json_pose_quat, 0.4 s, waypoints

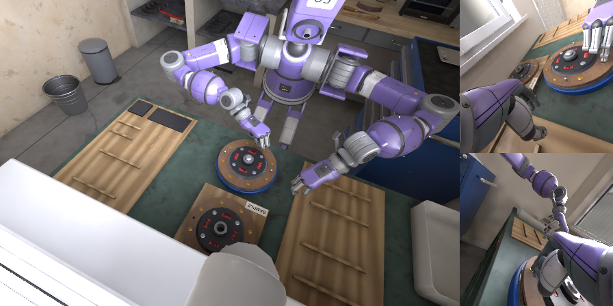R 399 11 53, 15 36 -92, 31 87 39, 0, tips 21 44 80, 17 49 125, 6 44 74, -10 40 66. L 520 187 73, 0 0 -100, -69 72 0, 43, tips 14 -18 124, 23 -75 126, 6 -76 126, -10 -40 66. Base. Camera 960 51 730, -57 -17 -80, -39 92 7
{"right": {"position": [0.399, 0.011, 0.053], "rotation": [0.041, 0.171, 0.965, 0.192], "gripper": 0.000, "thumb": [0.021, 0.044, 0.080], "index": [0.017, 0.049, 0.125], "middle": [0.006, 0.044, 0.074], "ring": [-0.010, 0.040, 0.066]}, "left": {"position": [0.520, 0.187, 0.073], "rotation": [0.002, -0.374, 0.928, 0.002], "gripper": 0.043, "thumb": [0.014, -0.018, 0.124], "index": [0.023, -0.075, 0.126], "middle": [0.006, -0.076, 0.126], "ring": [-0.010, -0.040, 0.066]}, "base": [0.000, 0.000, 0.000]}

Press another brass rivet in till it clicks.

{"right": {"position": [0.399, 0.011, 0.038], "rotation": [0.034, 0.175, 0.967, 0.179], "index": [0.017, 0.046, 0.124], "middle": [0.006, 0.043, 0.074], "ring": [-0.010, 0.040, 0.067]}, "left": {"position": [0.521, 0.188, 0.072], "rotation": [-0.001, -0.377, 0.926, 0.001], "index": [0.023, -0.076, 0.126], "ring": [-0.010, -0.040, 0.065]}}
